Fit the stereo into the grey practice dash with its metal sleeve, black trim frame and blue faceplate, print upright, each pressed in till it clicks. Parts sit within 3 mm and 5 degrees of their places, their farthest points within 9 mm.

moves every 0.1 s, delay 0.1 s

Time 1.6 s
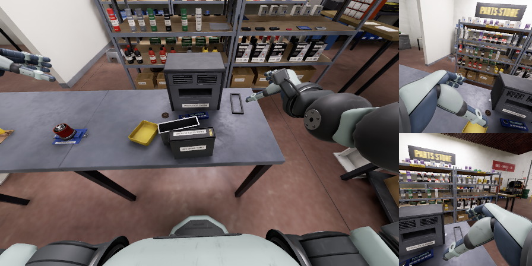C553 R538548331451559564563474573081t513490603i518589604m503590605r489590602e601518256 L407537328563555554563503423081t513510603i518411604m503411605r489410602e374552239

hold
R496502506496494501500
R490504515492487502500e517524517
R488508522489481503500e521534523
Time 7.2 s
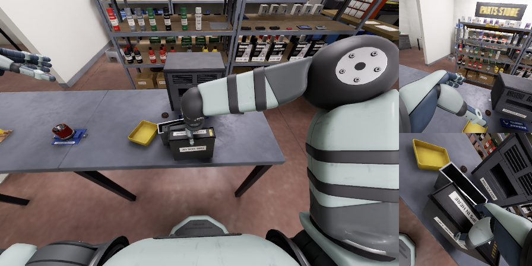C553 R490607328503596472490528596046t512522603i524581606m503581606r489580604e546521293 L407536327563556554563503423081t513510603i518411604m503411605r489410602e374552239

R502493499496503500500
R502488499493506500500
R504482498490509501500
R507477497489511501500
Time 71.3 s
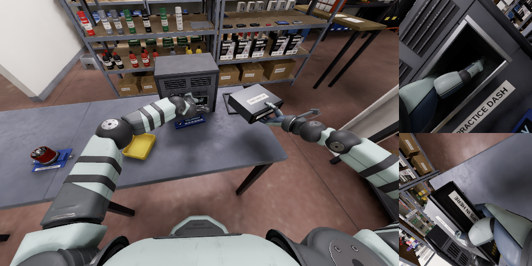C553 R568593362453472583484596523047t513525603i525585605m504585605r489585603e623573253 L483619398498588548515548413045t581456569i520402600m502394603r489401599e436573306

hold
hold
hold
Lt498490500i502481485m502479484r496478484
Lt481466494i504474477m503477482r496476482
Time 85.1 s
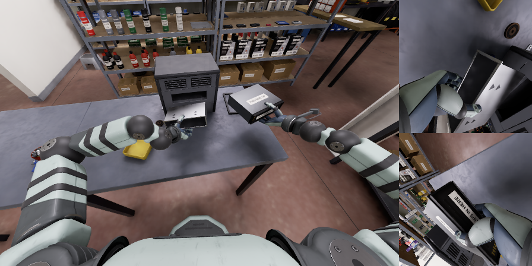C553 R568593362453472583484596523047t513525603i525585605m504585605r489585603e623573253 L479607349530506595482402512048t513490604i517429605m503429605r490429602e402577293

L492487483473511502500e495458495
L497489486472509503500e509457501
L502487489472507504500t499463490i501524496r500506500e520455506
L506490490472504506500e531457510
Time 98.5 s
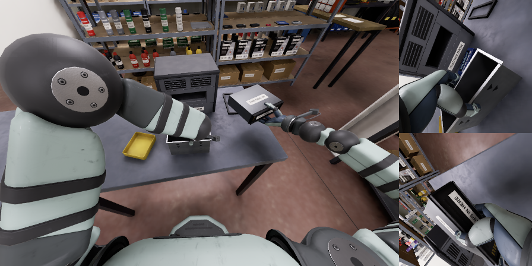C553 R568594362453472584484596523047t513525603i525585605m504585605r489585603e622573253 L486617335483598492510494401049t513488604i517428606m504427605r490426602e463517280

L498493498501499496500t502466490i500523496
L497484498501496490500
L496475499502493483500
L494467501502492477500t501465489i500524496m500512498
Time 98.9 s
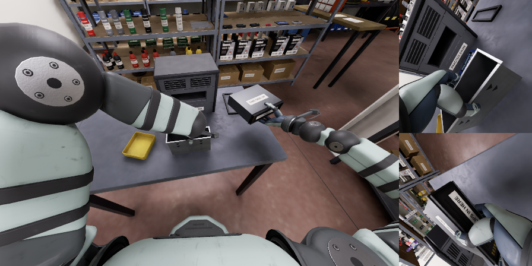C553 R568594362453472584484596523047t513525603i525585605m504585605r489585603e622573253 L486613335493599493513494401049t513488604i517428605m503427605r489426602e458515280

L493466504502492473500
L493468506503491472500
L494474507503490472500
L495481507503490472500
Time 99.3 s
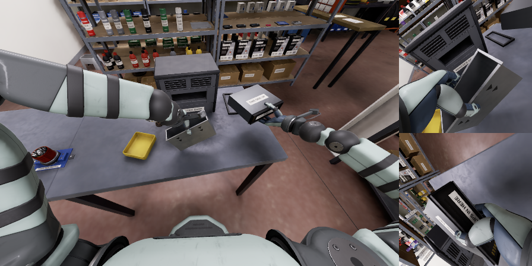C553 R568594362453472584484596523047t513525603i525585605m504585605r489585603e623573253 L485600338532595499523491403048t513488604i518428605m503427605r489426602e436511276

L495488507502489472500
L495495507502488473500
L496500507502487473500
L497504506501487473500
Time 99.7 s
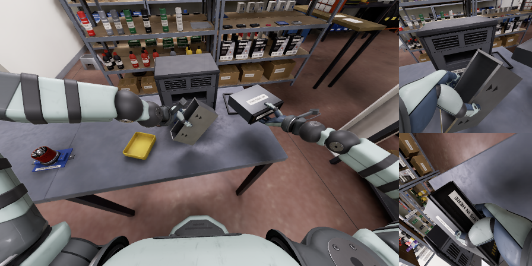C553 R568594362453472584484596523047t513525603i525585605m504585605r489585603e623573253 L485596342567574511534482408048t512488604i518428605m503427605r489426602e417517276

L498506505501486473500
L499507505501485474500
L500508504500484474500
L500509503500483474500
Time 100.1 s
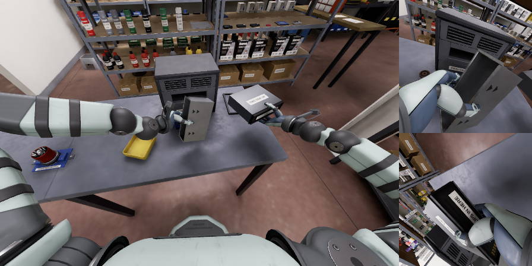C553 R568594362453472584484596523047t513525603i525585605m504585605r489585603e623573253 L486598346586543528544467416048t512488604i518428605m503427605r489426602e407528281

L501509502499483475500
L501508502498483476500e500530517
L502508502498482477500
L502508501497481477500
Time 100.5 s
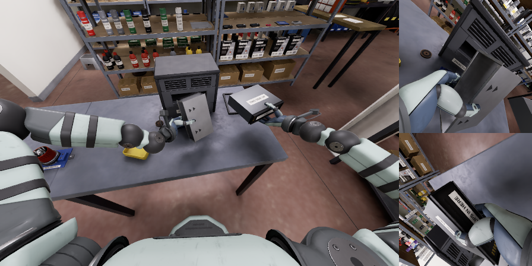C553 R568594362453472584484596523047t513525603i525585605m504585605r489585603e623573253 L486601349585511551549448430048t512488604i518428605m503427605r489426602e405540288

L503506500496481477500
L503506500495481478500
L503505501494481479500
L502503501493483480500
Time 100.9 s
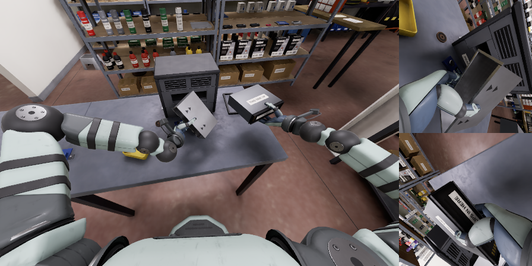C553 R568594362453472584484596523047t513525603i525585605m504585605r489585603e623573253 L487604351567490573546428448048t512488604i518428605m503427605r489426602e410551295

L501502502493483480500
L500501503492482481500t503465490i499524496m501512498r501505499e532539516
L500500505490482480500e538511514
L501498510490482479500e532487508
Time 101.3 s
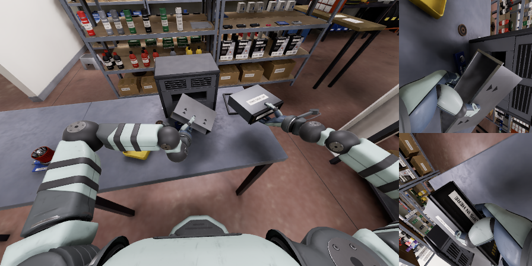C553 R568594362453472584484596523047t513525603i525585605m504585605r489585603e623573253 L487606353543484589534412468048t512488604i517428605m503427605r490426602e419571302

L500498516490482479500e522478505
L498497518491484481500e511485501
L497497518491488483500
L497497514493491486500
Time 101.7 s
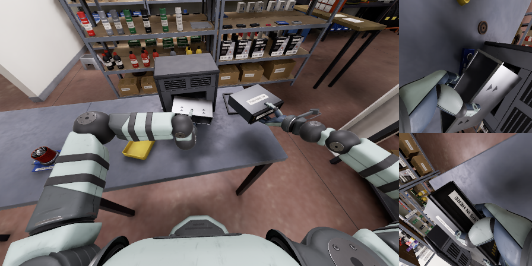C553 R568594362453472584484596523047t513525603i525585605m504585605r489585603e622573253 L486606361515489598512402487049t513488604i517428605m503427605r490426602e428564305

L497498510495494489500
L499498503497497494500
L499498499
hold
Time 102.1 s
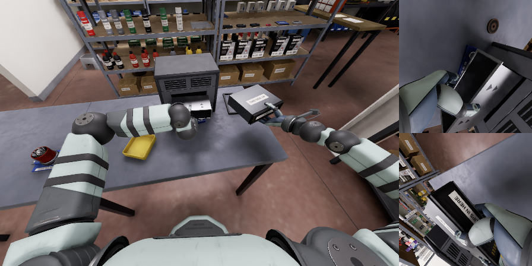C553 R568594362453472584484596523047t513525603i525585605m504585605r489585603e623573253 L486606366507495600499400495049t513488604i517428605m503427605r490426602e427565304

hold
L498498500
L498497503500500499500
L499497504
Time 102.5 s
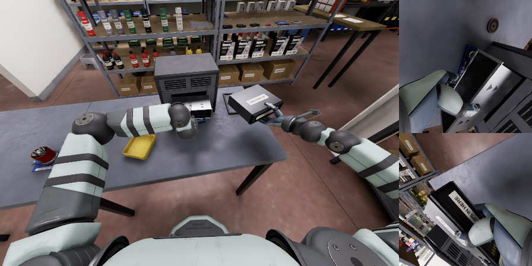C553 R568594362453472584484596523047t513525603i525585605m504585605r489585603e623573253 L486606367507495600499400495049t513488604i517428605m503427605r490426602e427565304

L499497504
L499498503
L498498502
L498498503
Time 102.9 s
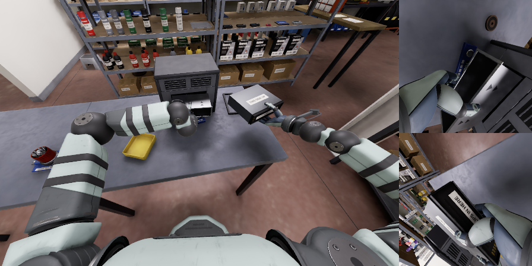C553 R568594362453472584484596523047t513525603i525585605m504585605r489585603e623573253 L485606369507495600499400495049t513488604i517428605m503427605r490426602e427565304

L497498505
L497498505
L497498504
L496498502
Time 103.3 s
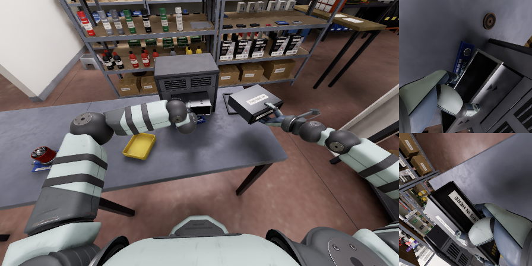C553 R568594362453472584484596523047t513525603i525585605m504585605r489585603e623573253 L485606372507496600499400496049t513488604i517428605m503427605r490426602e426565304

L494498501
L495498500
L496498500500499500500
L498498501500498500500
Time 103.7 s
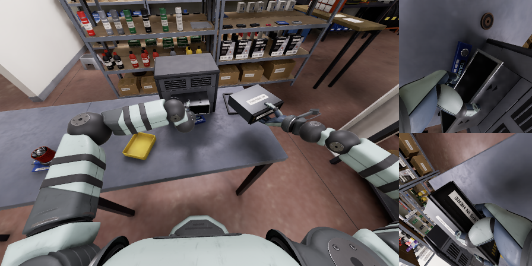C553 R568594362453472584484596523047t513525603i525585605m504585605r489585603e623573253 L483606373506496600499400496049t513488604i517428605m503427605r490426602e425565304

L501498502501496500500
L502498503501495499500
L503498502500495499500
L501498500500497500500
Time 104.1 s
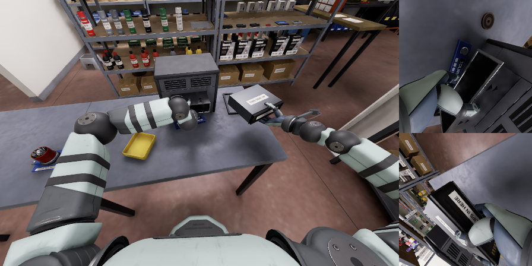C553 R568594362453472584484596523047t513525603i525585605m504585605r489585603e623573253 L484606376501495600499400495049t513488604i517428605m503427605r490426601e428565304

hold
L498498498
hold
L498498499
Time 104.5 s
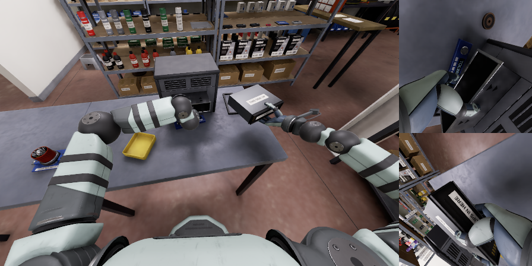C553 R568594362453472584484596523047t513525603i525585605m504585605r489585603e623573253 L484606376499496600499400496049t513488604i517428605m503427605r490426601e431565305

L498498505
L497498513
L496498519
L495498521
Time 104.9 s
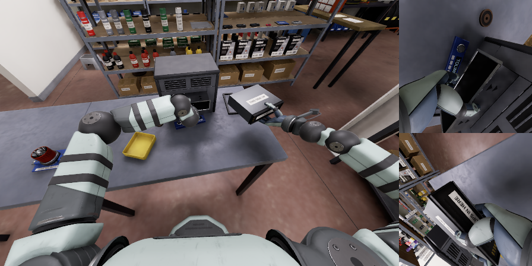C553 R568594362453472584484596523047t513525603i525585605m504585605r489585603e623573253 L484606381499496600499400496049t513488604i517428605m503427605r490426602e431565305

L495497519
L496497513
L497498505
L498498500
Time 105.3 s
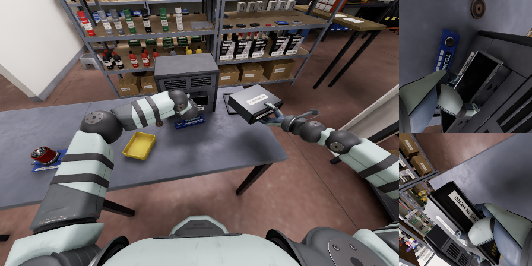C553 R568594362453472584484596523047t513525603i525585605m504585605r489585603e623573253 L482606389499496600499400496049t513488604i517428605m503427605r490426602e432565305

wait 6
L498498497
hold
L499498497
hold
Lt501482497i500513499m500506499r500503500
Lt501500500i500501500m500501500r500501500
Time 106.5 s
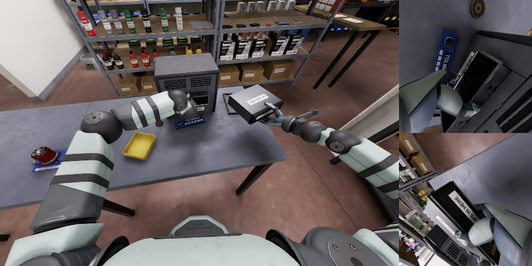C553 R568594362453472584484596523047t513525603i525585605m504585605r489585603e623573253 L482606389499496600499400496049t513488604i517427605m503427605r490426602e432565305

Lt500501500i500499500m500499500r500499500
hold
Lt499500500i500499500m500499500r500499500
Lm500499500r500499500
Lt500505500i500496500m500495500r500495500
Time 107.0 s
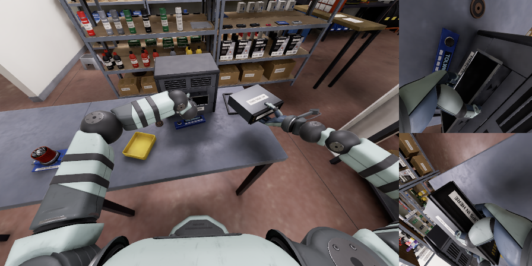C553 R568594362453472584484596523047t513525603i525585605m504585605r489585603e623573253 L482606389499496600499400496054t513491604i517425605m503424605r490424602e432565305

Lt500510500i500492500m500491500r500492500
Lt500513500i500490500m500490500r500492500
Lt500509500m500495500
Lt500504500i501496499m500499500
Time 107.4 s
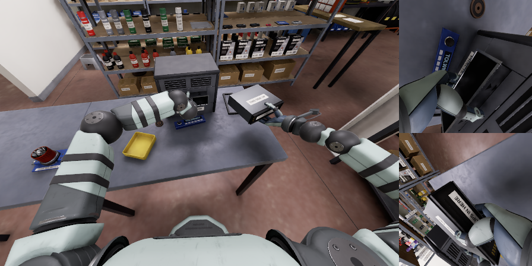C553 R568594362453472584484596523047t513525603i525585605m504585605r489585603e623573253 L482606389499496600499400496075t513502605i517414605m503415605r489416602e432565305

Lm500502500r500501500
Lm500503500r500502500
Li500501501m500503500r500503500
L499498492i500503501
L501499483i500504501
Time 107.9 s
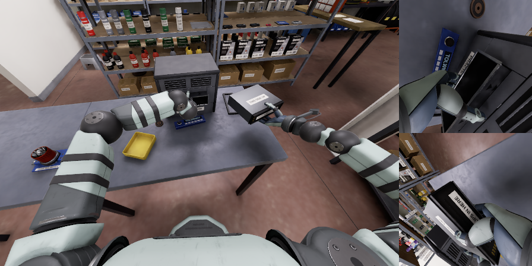C553 R568594362453472584484596523047t513525603i525585605m504585605r489585603e623573253 L482606389499496600499400496077t513504605i518412604m503417605r490417602e432565305

L502498477i500504500m500501500
L503499476i500503500
L502498482i500502500
L500499490
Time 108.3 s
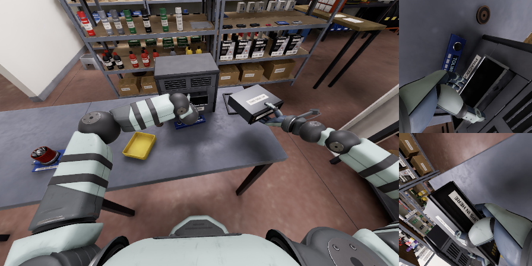C553 R568594362453472584484596523047t513525603i525585605m504585605r489585603e623573253 L484606381499495600499400495073t513504605i518417605m503418605r490418602e431565305

hold
hold
hold
L499498497499500500500t500497500i500503500m500504500r500505501
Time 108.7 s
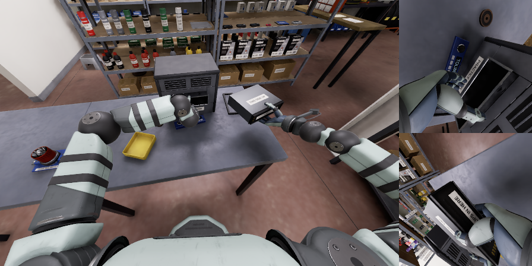C553 R568594362453472584484596523047t513525603i525585605m504585605r489585603e623573253 L484606379499496600499400496073t513504605i518418605m503418605r490418602e431565305

L499498496498500500500t500493500i500507500m500507500r500508501
L500498497498500500500t500490500i500509500m500510500r500511500
L499499498498500500500t500490500i500510500m500505500r500504500
L499499499498500500500t500496500i500505500m500505500r500504500
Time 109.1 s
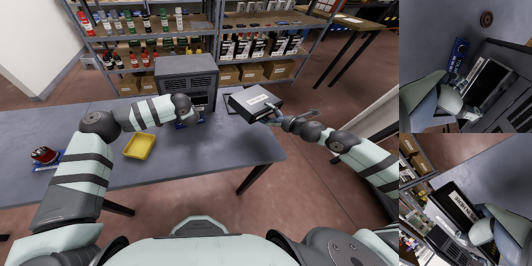C553 R568594362453472584484596523047t513525603i525585605m504585605r489585603e623573253 L484606379499498600499400498056t513495605i518426605m503427605r490428602e431565305

L499499500498500500500t500496500i500503500m500504500r500503500
L499499500498500500500t500492500i500504500
L499499501498500500500t499500500i500501500m500501500r500501500
L498499504t500497500i500502500m500502500
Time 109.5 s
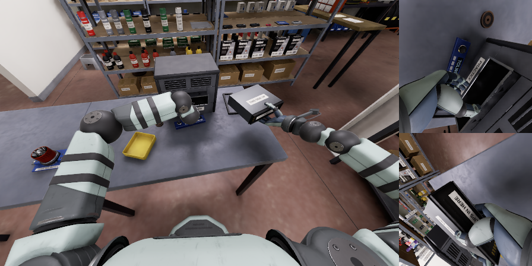C553 R568594362453472584484596523047t513525603i525585605m504585605r489585603e623573253 L484606380499502600500400502044t513488605i518432605m503431605r490431602e432564305

L497499508t500502500i500499500m500501500
L496499511
L496498513
L495498515
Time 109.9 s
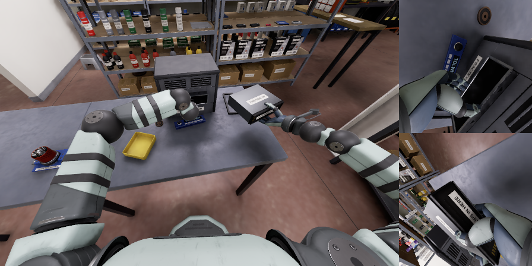C553 R568594362453472584484596523047t513525603i525585605m504585605r489585603e623573253 L483606385499503600500400503045t512489605i518432605m503432605r490430602e433564305

L496498514
L496499513
L496499512
L495498511
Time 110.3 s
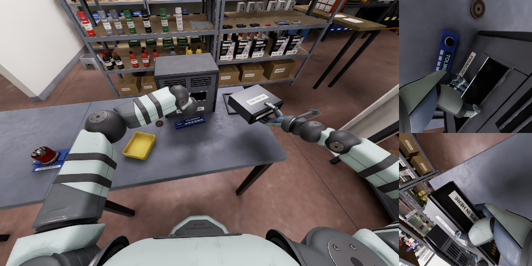C553 R568594362453472584484596523047t513525603i525585605m504585605r489585603e623573253 L483607391499503600500400503046t512490605i518432605m503432605r490430602e435564306

L495498515501500500500
L495499515
hold
hold
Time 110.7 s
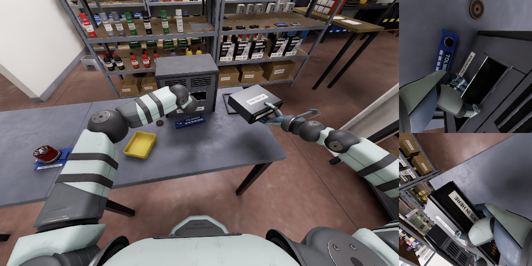C552 R568593364453472583484596523047t513525603i525585605m504585605r489585603e622574257 L482606394500504600500400504045t512489604i517431605m503432605r490430602e436565309

hold
R486500503501502501500 L496499502t500502500i500498501m500498500r500499500
R474502501499503500500 L495498490502501500500t500507500i500494501m500495500r500496500
R462504498498504499500 L484498477504502500500t500510500i501490501m500491500r500492500
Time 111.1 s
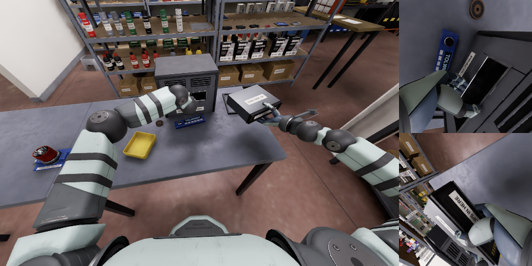C553 R565595363454473585485596522047t513525603i525585605m504585605r489585603e622574256 L482606392500503600500400503048t512491604i517430605m503431605r490430602e435564307

R456502492498506498500 L470494465506503499500t500510500i500489500m500490500r500490500
R450502487498507499500 L460491462507503499500t500510500i500490499m500489500r500489500
R449504488498507500500 L455492466506502500500t500510499i500491499m500489500r500489500
R451507490499507500500e474515544 L455495473504502500500t500509499i500493499m500490500r500491500
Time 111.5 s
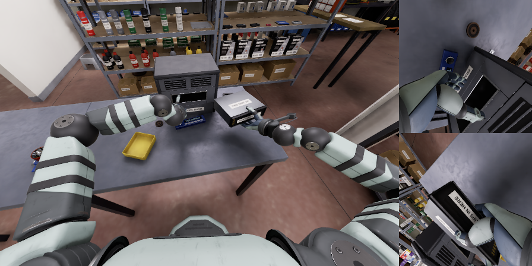C553 R547598360461480590490598517047t513525603i525585605m504585605r489585603e619577266 L470604378503495600500400495074t512504605i518417605m503418606r490417603e418564301

R451509490500506500500e470516546 L454495477503502500500i500496499
R451508487501505501500e465514544 L452495478503501500500
R451504484503505502500e460512542 L452493477503501500500
R451501482505504502500e456512539 L452493477503501500500
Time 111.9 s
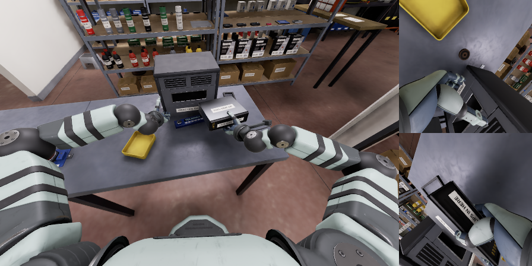C553 R527602355469483593492598516047t513525603i525585605m504585605r489585603e607580284 L450601368505490599500400490081t512510603i518413605m503410606r489410602e397563288

R451500482506503502500e450515536 L454493478502501499500
R453497484507502503500e446519530 L458494482502501499500
R455494486508501503500e445531519 L464496485502501500500
R460491493508501503500e453530509 L471496487
